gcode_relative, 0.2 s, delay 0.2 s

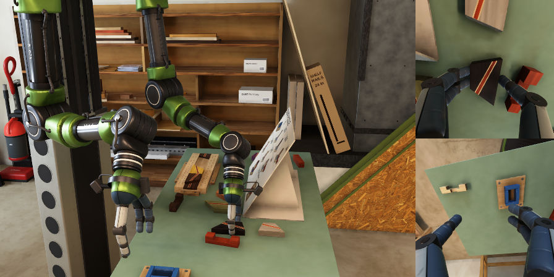R 418 -344 183, 10 -1 -100, -26 96 -4, 83, tips 0 -50 145, 12 49 146, -12 49 147. L 457 55 21, 0 1 -100, 34 -94 -1, 47, tips 0 32 145, 12 -32 147, -12 -32 147. Base. Camera 929 -946 650, -46 83 -31, 88 48 -1

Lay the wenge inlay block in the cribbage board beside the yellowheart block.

T2 G91 G1 X-0.6 Y-0.2 Z5.2 A0.0 B0.0 C0.0 S30.1
T2 M100 (index) 0.0 1.6 -0.3
